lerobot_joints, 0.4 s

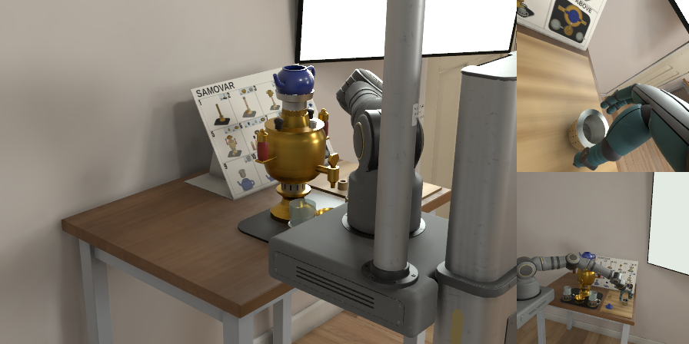R joints 38 83 -53 48 87 39 -48, 417 -537 56, -1 0 -100, 68 -74 0, 71, tips 13 -3 104, 17 81 106, 3 81 105. Torso joints 567. Base. Camera -633 1056 730, 65 -68 -35, -73 -69 -1
{"j1.pos": 38.4, "j2.pos": 82.8, "j3.pos": -52.8, "j4.pos": 48.3, "j5.pos": 86.7, "j6.pos": 39.4, "j7.pos": -48.4, "grip.pos": 88, "thumb_x.pos": 12.8, "thumb_y.pos": -2.5, "thumb_z.pos": 104.2, "index_x.pos": 17.5, "index_y.pos": 80.7, "index_z.pos": 105.5, "middle_x.pos": 3.2, "middle_y.pos": 80.7, "middle_z.pos": 105.0, "t1.pos": 567.4, "forward.pos": 0.0, "left.pos": 0.0, "turn_left.pos": 0.0}

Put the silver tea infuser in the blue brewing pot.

{"j1.pos": 38.9, "j2.pos": 83.7, "j3.pos": -52.4, "j4.pos": 47.6, "j5.pos": 86.8, "j6.pos": 38.9, "j7.pos": -48.6, "grip.pos": 83, "thumb_x.pos": 12.8, "thumb_y.pos": 1.5, "thumb_z.pos": 104.2, "index_x.pos": 17.5, "index_y.pos": 78.7, "index_z.pos": 105.5, "middle_x.pos": 3.2, "middle_y.pos": 77.7, "middle_z.pos": 105.0, "t1.pos": 567.5, "forward.pos": 0.1, "left.pos": -0.1, "turn_left.pos": 0.0}
